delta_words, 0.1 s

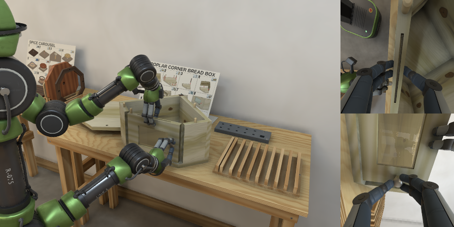R 15 559 918, 43 1 90, -20 -97 11, 11, tips 0 -15 144, 12 13 146, -12 13 146. L -56 490 995, 0 100 0, 42 0 91, 13, tips 0 17 145, 12 -14 147, -12 -14 146. Base. Camera 654, 1 42 91, 100 -2 0

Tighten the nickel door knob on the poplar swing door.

R left 2 up 1 tipaway 17 tipleft 36 close 11t500514494i500487495m500487495 L up 1 close 13t500485494i500515493m500513494
